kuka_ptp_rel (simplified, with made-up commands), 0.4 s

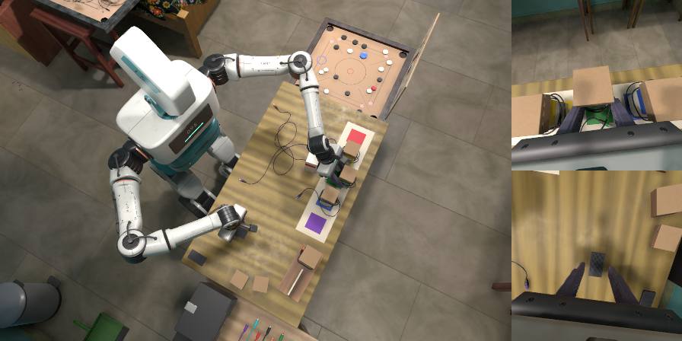R joints 105 36 -110 103 -81 76 53, 452 -154 51, 1 0 -100, 20 -98 0, 57. L joints 95 42 -107 86 -114 61 67, 649 281 41, 50 12 -86, 23 -97 0, 52. Torso joints 332. Base. Camera 719 -214 1416, -26 20 -95, 77 64 -7

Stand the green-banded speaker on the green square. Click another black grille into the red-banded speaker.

R: PTP_REL {A1 0.25, A2 -0.11, A3 -0.35, A4 -0.09, A5 0.22, A6 -0.23, A7 -0.11}
L: PTP_REL {A1 1.56, A2 1.45, A3 -2.47, A4 4.87, A5 -1.22, A6 0.08, A7 3.90}
L: GRIP(41.7)
